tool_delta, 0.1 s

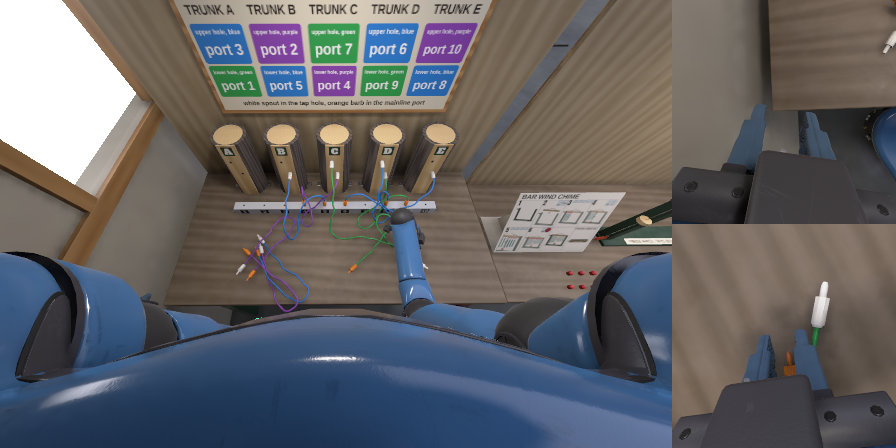R 325 848 334, 47 87 -16, -32 1 -95, 23. L -548 639 113, -22 84 50, 91 35 -20, 36. Base. Head 0 62. Camera 1738, 0 88 47, 100 0 0

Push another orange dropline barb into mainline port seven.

R492499512500500500500 L500500501 B500500500
